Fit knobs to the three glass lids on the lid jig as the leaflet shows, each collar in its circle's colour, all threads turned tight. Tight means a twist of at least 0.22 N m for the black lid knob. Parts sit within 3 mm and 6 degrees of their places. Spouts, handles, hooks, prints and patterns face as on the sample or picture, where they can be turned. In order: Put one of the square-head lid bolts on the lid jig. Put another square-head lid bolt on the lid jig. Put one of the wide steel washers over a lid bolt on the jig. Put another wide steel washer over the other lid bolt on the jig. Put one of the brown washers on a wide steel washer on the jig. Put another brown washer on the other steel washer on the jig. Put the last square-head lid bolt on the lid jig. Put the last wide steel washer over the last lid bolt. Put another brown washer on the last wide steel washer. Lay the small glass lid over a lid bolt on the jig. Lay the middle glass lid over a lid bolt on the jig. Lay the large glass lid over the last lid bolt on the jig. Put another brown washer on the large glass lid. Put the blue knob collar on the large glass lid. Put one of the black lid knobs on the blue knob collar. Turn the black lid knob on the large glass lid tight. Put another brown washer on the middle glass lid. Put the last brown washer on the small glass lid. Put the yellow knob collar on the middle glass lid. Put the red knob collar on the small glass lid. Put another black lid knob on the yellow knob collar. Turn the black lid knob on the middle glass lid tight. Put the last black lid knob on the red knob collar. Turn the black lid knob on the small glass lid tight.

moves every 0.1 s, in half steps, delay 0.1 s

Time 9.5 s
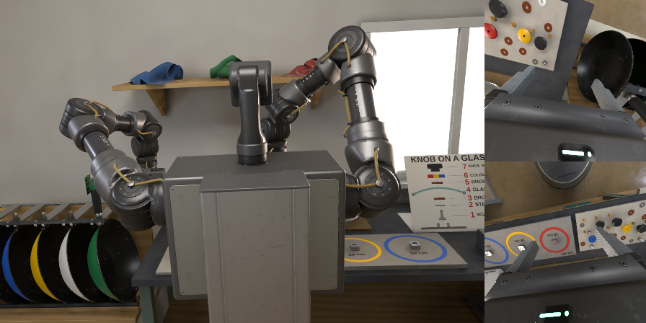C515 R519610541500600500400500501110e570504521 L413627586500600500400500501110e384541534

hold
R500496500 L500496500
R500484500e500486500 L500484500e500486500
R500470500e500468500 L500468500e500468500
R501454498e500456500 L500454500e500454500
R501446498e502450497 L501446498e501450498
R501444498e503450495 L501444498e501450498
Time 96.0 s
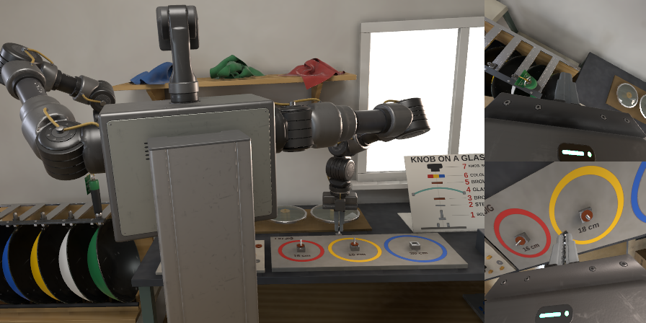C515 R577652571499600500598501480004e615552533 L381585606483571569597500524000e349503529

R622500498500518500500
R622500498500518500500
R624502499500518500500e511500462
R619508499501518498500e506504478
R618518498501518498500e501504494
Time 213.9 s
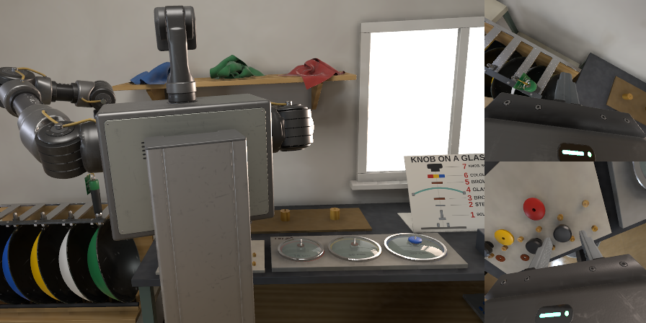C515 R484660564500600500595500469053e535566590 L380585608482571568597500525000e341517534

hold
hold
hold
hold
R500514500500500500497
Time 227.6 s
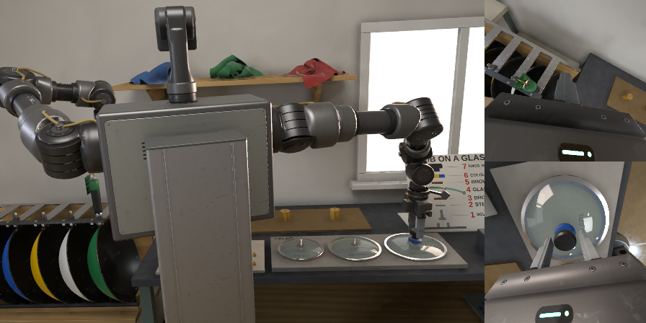C515 R639658569500600500515500401048e617551524 L380585608482571568597500525000e341517534

R501500498500384500500
R500500500500382500500
R500500500500382500500
R500500500500382500500
R500500500499382502500
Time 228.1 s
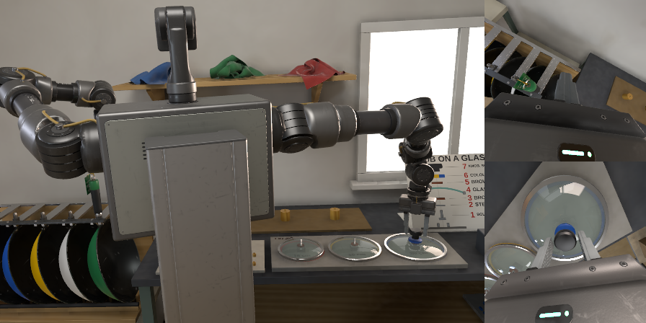C515 R639658569500600500595500469048e617551524 L380585608482571568597500525000e341517534

R500498500499382502500
R498498499500382500500
R498498499502382501500
R500500500502380501500
R500500500500380500500
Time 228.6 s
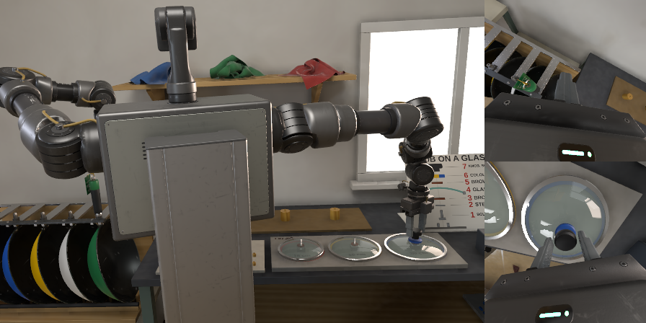C515 R639658569500600500583500556048e617551524 L380585608482571568597500525000e341517534

R500500500500390500500
R500500500500428500500
hold
hold
hold
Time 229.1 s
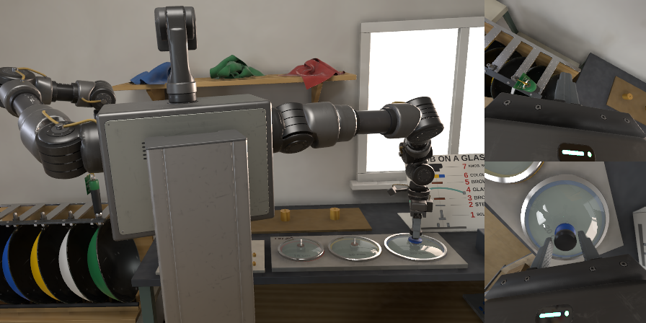C515 R639658569500600500534500594048e617551524 L380585608482571568597500525000e341517534

R500498500500508500460
R500500500500522500460
R500500500500556500460
R498500499500592500460
R498500499500612500490
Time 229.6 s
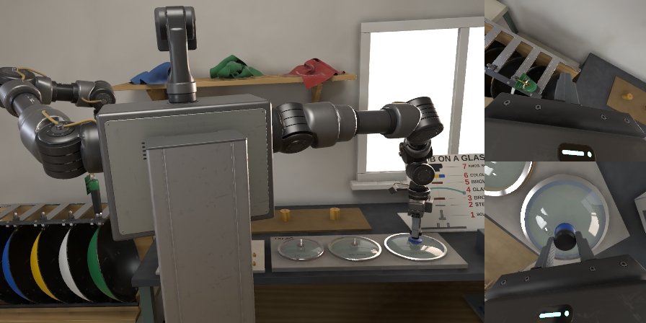C515 R639658569500600500557500582038e617551524 L380585608482571568597500525000e341517534

R498500499500616500490
R498500499500616500490
R500500500500618500500
R500500500500618500500
R500500500500618500500
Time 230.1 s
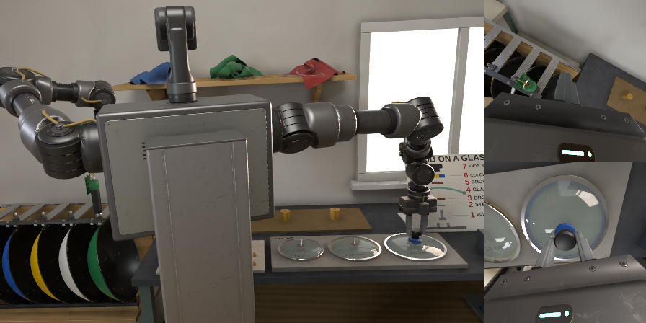C515 R639658569500600500600500498038e617551524 L380585608482571568597500525000e341517534

R500500500500618500500
R500500500500616500500
R500500500500618500500
R500500500498616499500
R500500500498618499500
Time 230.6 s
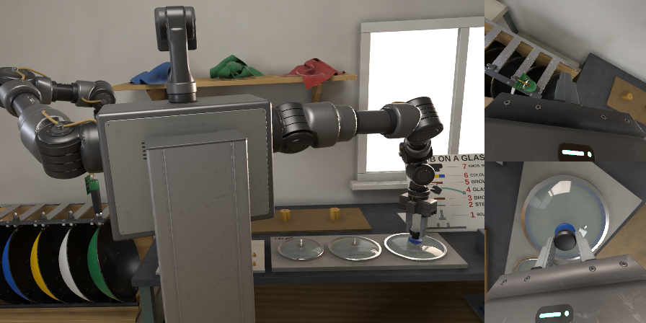C515 R639658569500600500552500415038e617551524 L380585608482571568597500525000e341517534

R500500500500618500500
R500500500501618498500
R500500500500618500500
R500500500500616500500
R501500498500616500500
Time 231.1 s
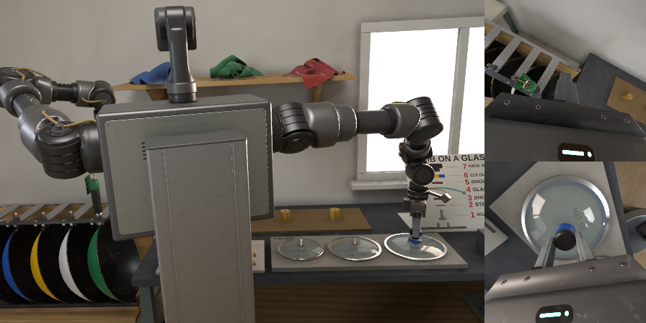C515 R639658569500600500456500410038e617551524 L380585608482571568597500525000e341517534

R499500497498618499500
R499500497498616499500
R499500497500618500500
R499500497500618500500
R498500499499618502500
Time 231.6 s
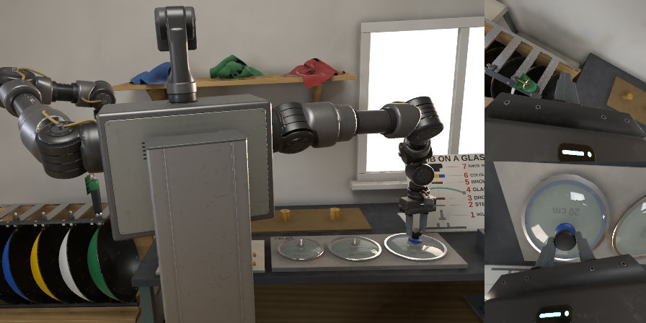C515 R639658569500600500401500489038e617551524 L380585608482571568597500525000e341517534

R498500499499618502500
R498500499500616500500
R498500499500618500500
R498500499499618502500
R498500499499610502500
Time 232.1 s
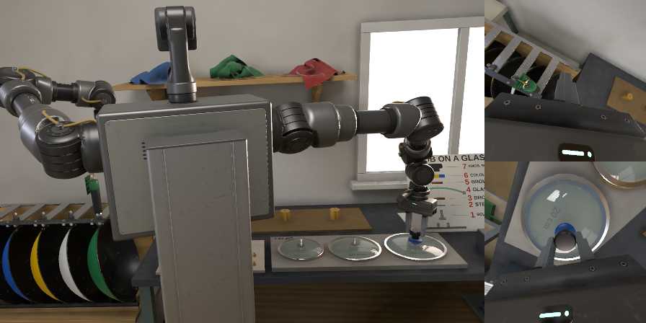C515 R639658569500600500446500584038e617551524 L380585608482571568597500525000e341517534

R498500499500572500500
R498500499500532500500
hold
hold
R498500499499494502510
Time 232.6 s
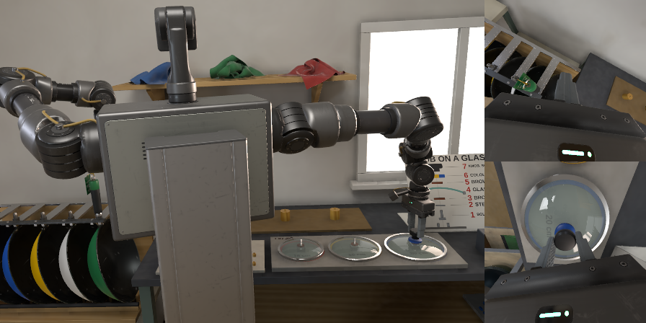C515 R639658569500600500476500597038e617551524 L380585608482571568597500525000e341517534

R498500499499482502500
R498500499500446500500
R500500500500408500500
R500498500500386500500
R500500500499382502500
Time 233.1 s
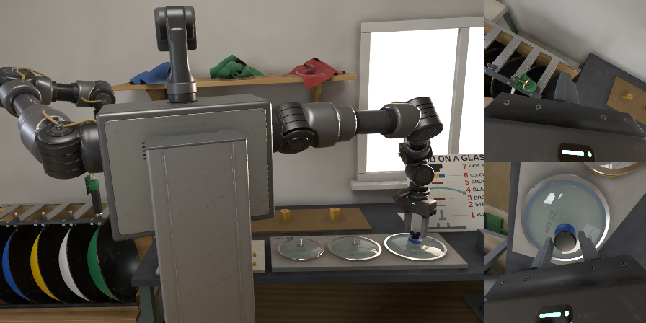C515 R639658569500600500437500577048e617551524 L380585608482571568597500525000e341517534

R500500500500384500500
R500500500500382500500
R500498500500382500500
R501500498500382500500
R500500500500382500500
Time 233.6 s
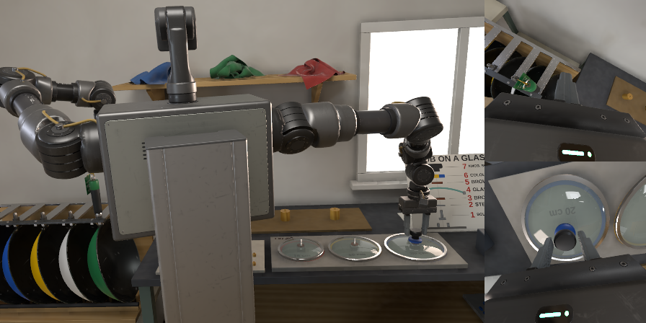C515 R639658569500600500401500488048e617551525 L380585608482571568597500525000e341517534

R500500500500382500500
R500498500500380500500
R500500500500382500500
R500500500500382500500
R498500499500382500500
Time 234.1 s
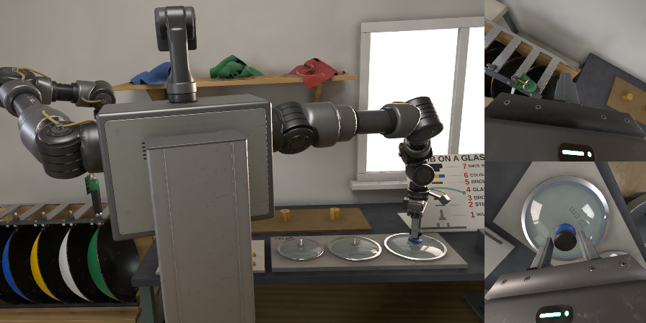C515 R639658569500600500467500406048e617551525 L380585608482571568597500525000e341517534

R500498500500382500500
R500498500500384500500
R500500500500384500500
R498500499500384500500
R500500500500382500500
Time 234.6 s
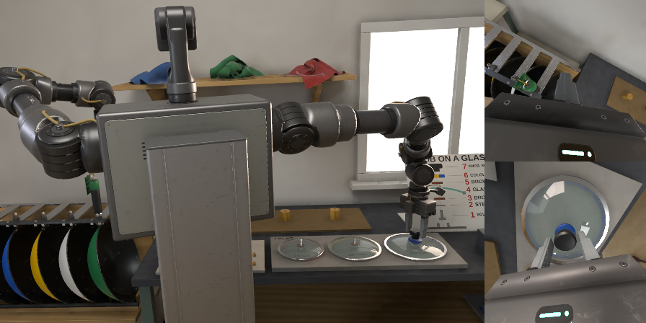C515 R639658569500600500561500421048e617551525 L380585608482571568597500525000e341517534

R500500500500380500500
R500500500499382502500
R500500500499382502500
R500500500500382500500
R500500500500384500500
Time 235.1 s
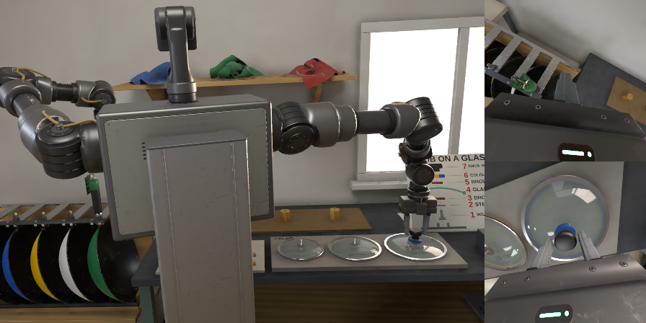C515 R639658569500600499600500501048e617551525 L380585608482571568597500525000e341517534

R500498500500384500500
R500498500500382500500
R500498500502382501500
R501500498500390500500
R499500497500428500500
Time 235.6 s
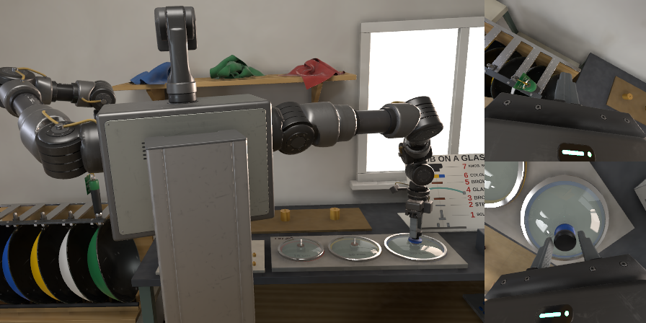C515 R639658569500600500553500585048e617551525 L380585608482571568597500525000e341517534

R498500499
hold
R500500500499500502500
hold
R500500500500500500500
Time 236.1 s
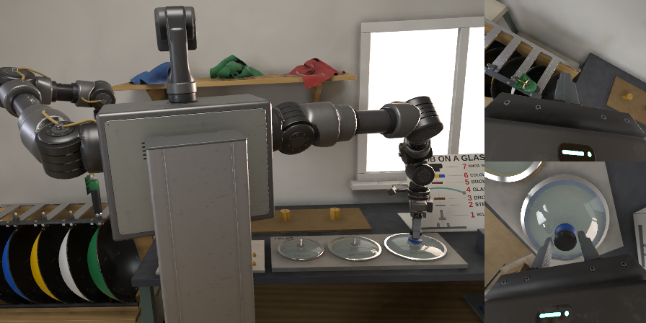C515 R639658569500600500533501594048e617551525 L380585608482571568597500525000e341517534

R500500500501504498460
R500498500500512500460
R498498499500538500460
R500500500500576500500
R500500500500604500490
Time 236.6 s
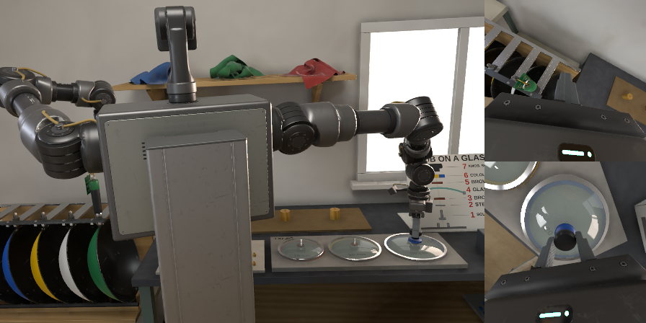C515 R639658569500600500549500587038e617551525 L380585608482571568597500525000e341517534

R500500500500614500490
R500500500500618500490
R498500499500618500500
R498500499500616500500
R498500499498618499500
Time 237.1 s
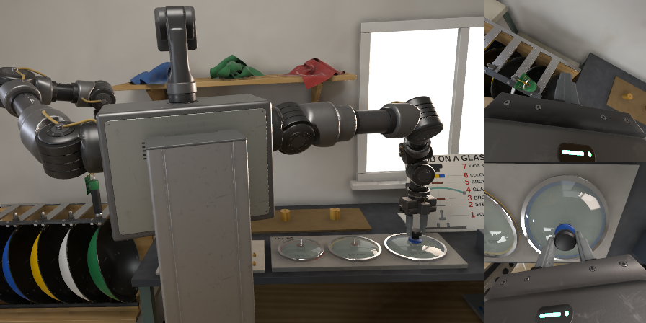C515 R639658569500600500600500508038e617551525 L380585608482571568597500525000e341517534

R500500500498618499500
R500500500500618500500
R500500500500616500500
R498500499500616500500
R498500499500616500500
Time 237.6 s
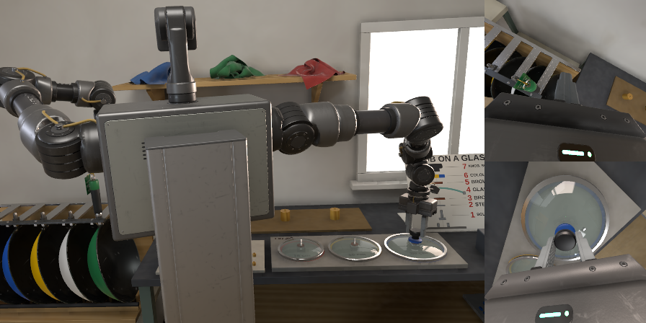C515 R639658569500600500552500415038e617551525 L380585608482571568597500525000e341517534

R498500499500616500500
R500500500500618500500
R500500500498618499500
R498500499500618500500
R498502499500618500500
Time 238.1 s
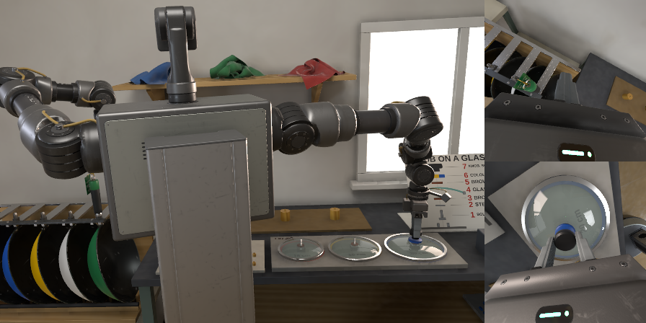C515 R639658569500600500466500406038e617551525 L380585608482571568597500525000e341517534

R498502499500616500500
R498502499499616502500
R498502499499616502500
R498502499499618502500
R498502499500618500500
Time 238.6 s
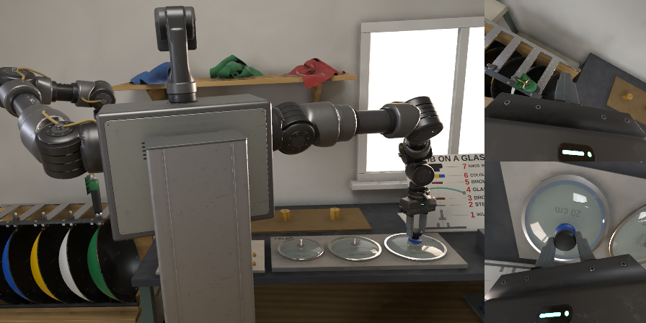C515 R639658569500600500401500488038e617551525 L380585608482571568597500525000e341517534

R498502499500618500500
R498502499500620500500
R498502499499618502500
R498502499500616500500
R498502499500618500500
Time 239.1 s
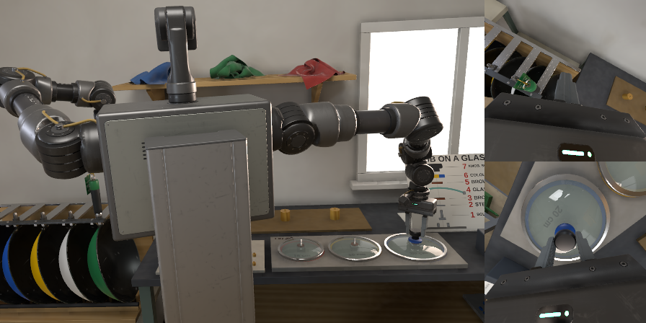C515 R639658569500600500437501577038e617551525 L380585608482571568597500525000e341517534

R498502499500594500500
R498502499501552503500
hold
hold
hold
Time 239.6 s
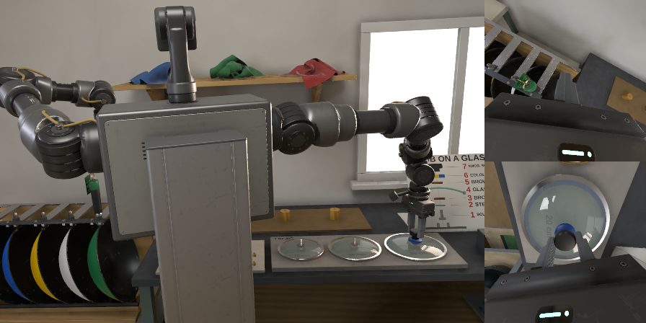C515 R639658569500600500475500597038e617551525 L380585608482571568597500525000e341517534

R498502499500494500510
R498502499500480500500
R498502499500444500500
R500498500500410500500
R502498501500388500500
R500498500499382502500
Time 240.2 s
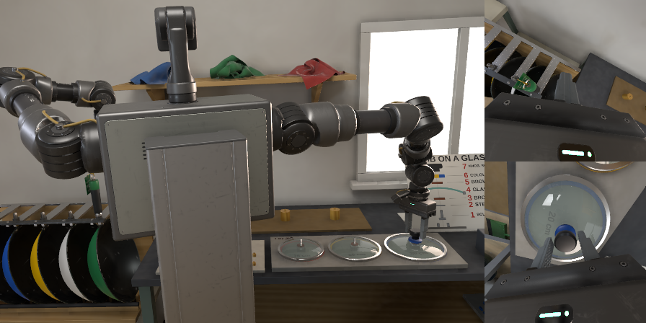C515 R639659569500600500444500583048e617551525 L380585608482571568597500525000e341517534

R500500500499382502500
R500500500500384500500
R500500500500382500500
R500498500500382500500
R500498500500382500500
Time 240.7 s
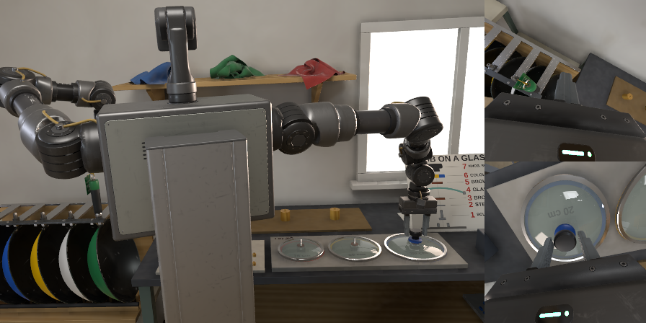C515 R639658569500600500400500498048e617551525 L380585608482571568597500525000e341517534

R500500500500382500500
R500500500500382500500
R500500500500384500500
R500500500500382500500
R500500500500382500500
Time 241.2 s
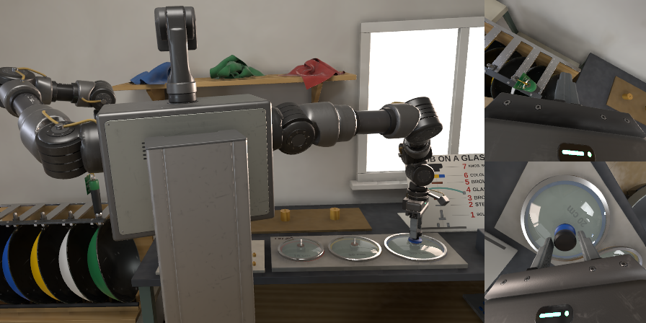C515 R639658569500600499449499414048e617551525 L380585608482571568597500525000e341517534

R498500499500380500500
R500498500502382501500
R500498500500384500500
R500500500500384500500
R498500499500382500500
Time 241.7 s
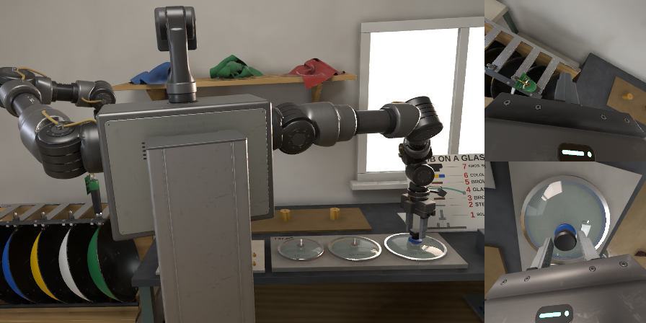C515 R639658569500600500545500411048e617551525 L380585608482571568597500525000e341517534

R501500498500382500500
R501498498500382500500
R500500500499382502500
R499500502499384502500
R499500502500384500500
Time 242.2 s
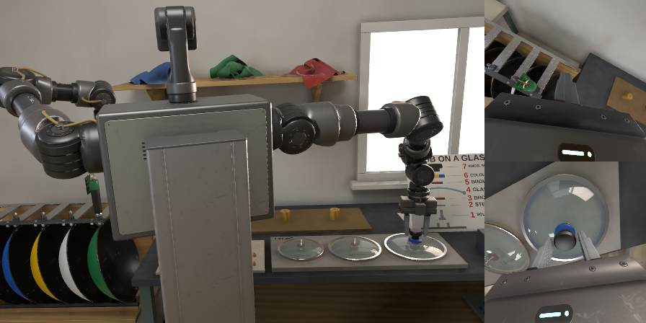C515 R639658569500600499600500502048e617551525 L380585608482571568597500525000e341517534

R500500500500382500500
R501498498500382500500
R499500497500384500500
R500500500502390501500
R499500502499426502500
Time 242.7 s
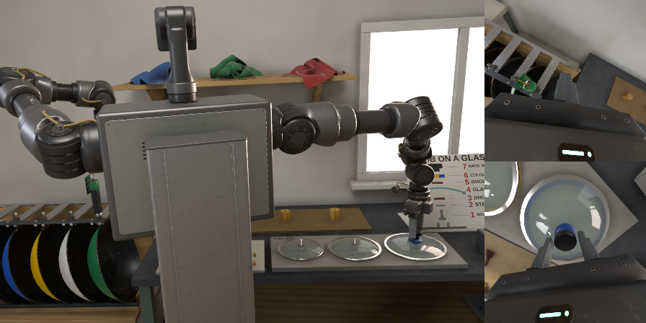C515 R639658569500600500561500579048e617551525 L380585608482571568597500525000e341517534

R500498500500468500500
R498500499500494500500
hold
hold
R500500500500508500460
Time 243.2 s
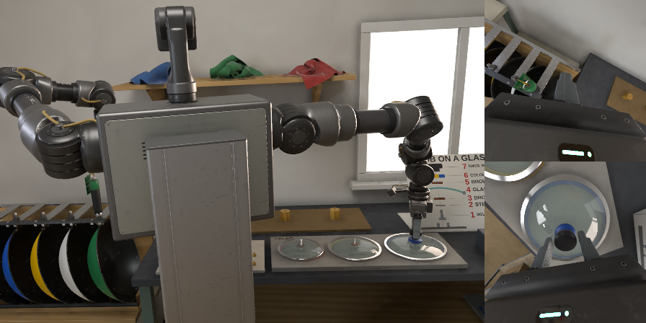C515 R639658569500600500532500595048e617551525 L380585608482571568597500525000e341517534

R500500500500522500460
R500500500500556500460
R500500500500592500460
R500500500500612500500
R500500500500616500500
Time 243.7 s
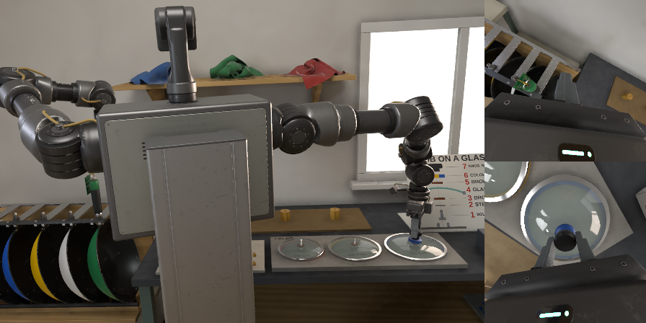C515 R639658569500600500563500578038e617551525 L380585608482571568597500525000e341517534

R500500500500616500500
R500500500500618500500
R500500500500618500500
R498500499498618499500
R498500499498618499500
